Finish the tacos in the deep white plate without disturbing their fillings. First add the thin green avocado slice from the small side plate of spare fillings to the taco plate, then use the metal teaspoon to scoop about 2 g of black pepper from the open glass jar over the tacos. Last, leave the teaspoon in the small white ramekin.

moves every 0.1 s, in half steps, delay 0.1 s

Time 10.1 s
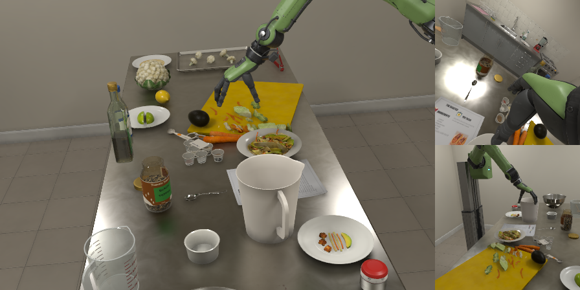C530 R507671619500600500400500492096t515488623i521606624m504606625r487607622e581570621

hold
R503500507502500502500
R507502519505498505500
R517506542512496512500
R529510568519494520500
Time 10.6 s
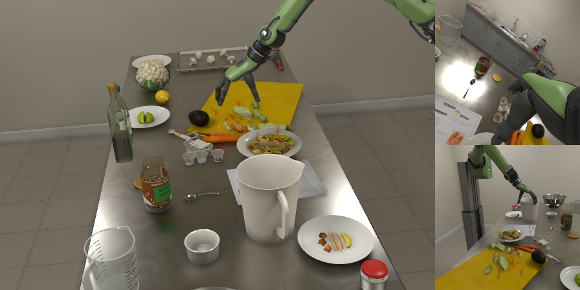C530 R508672623495600504401496491096t515488623i521606624m504606625r487607622e584571626

R544518585527494521500
R557526591535496522500
R566534585539498519500
R573538572542500514500
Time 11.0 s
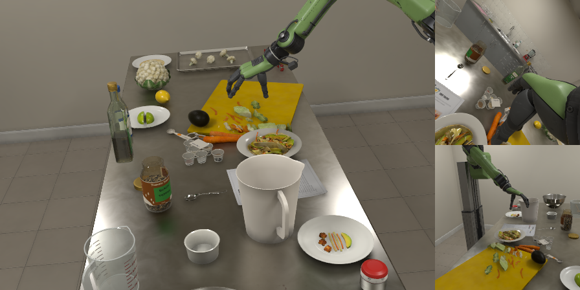C530 R519677643479594527403483485096t515488623i521606624m504606625r487607622e603582642

R575542556544502506500
R578544540543504497500
R579544522542504491500
R582544508539504487500
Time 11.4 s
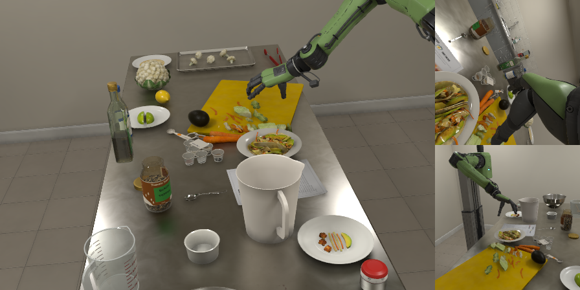C530 R536685653480581555402488483096t515488623i521606624m504606625r487607622e623601650

R582546494536504482500
R581546480533502475500
R576544463528500470500
R570542447522498467500
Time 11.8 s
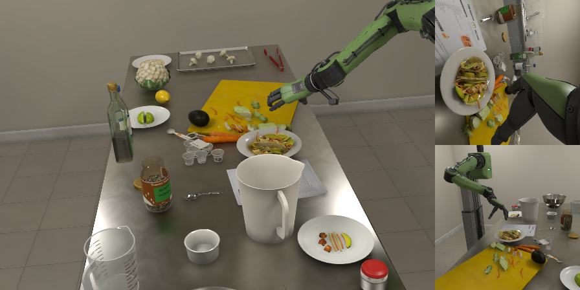C530 R553695650494568573402508484096t515488623i521606624m504606625r487607622e640627648

R567540433517496462500
R561538419511492459500
R555538406503486458500
R549538395497482459500
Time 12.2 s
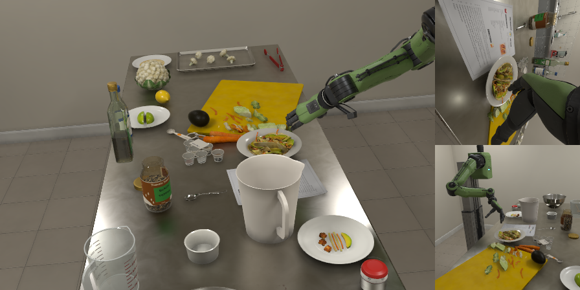C530 R566702636507561579408534481096t515488623i521606624m504606625r487607622e648647637

R543534386491478460500
R535530380487474461500
R526522377482470466500
R516514373479466470500
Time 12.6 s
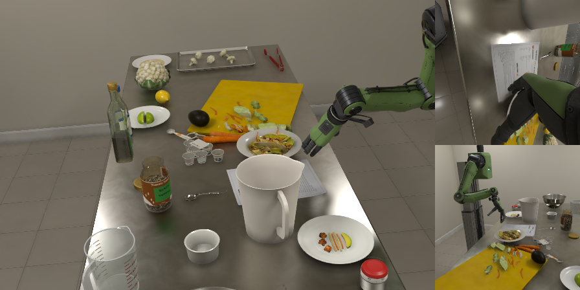C530 R575709608511566575429557460096t515488623i521606624m504606625r487607622e652674607

R510506372476464473500
R505498371475462479500
R500490372475460483500
R498482374472460487500
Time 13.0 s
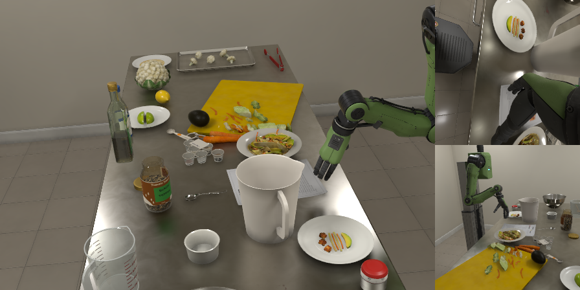C530 R576709580502577564454557432096t515488623i521606624m504606625r487607622e648684579

R493480381473462491500
R487484390475464492500
R489502415480474488500
R494526444488486486500
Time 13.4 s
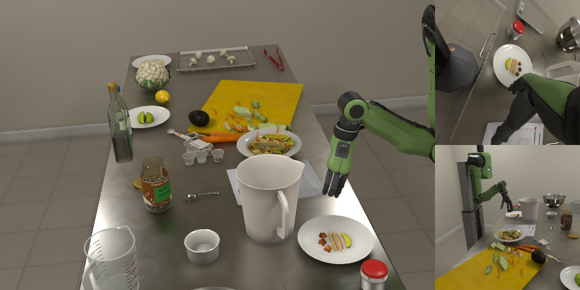C530 R574707557494587548478546414096t515488623i521606624m504606625r487607622e642685556

R499532471494494487500
R500522488497498491500
R501510494499500496500
hold
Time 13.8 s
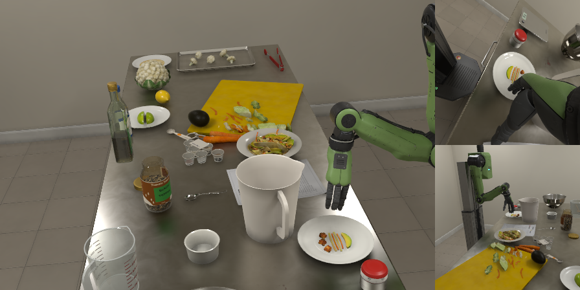C530 R574712553499589546483545412096t515488623i521606624m504606625r487607622e641685554

hold
hold
hold
R498504498500500498500
R497510491499498496500
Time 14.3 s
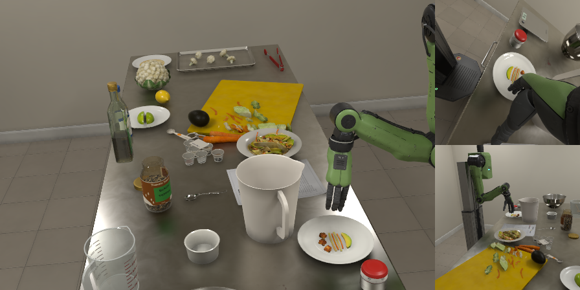C530 R574712553499589546483545412096t515488623i521606624m504606625r487607622e641685553

R494522487499496492500
R493532484500496490500
R494536489500496490500
R497534495501498492500
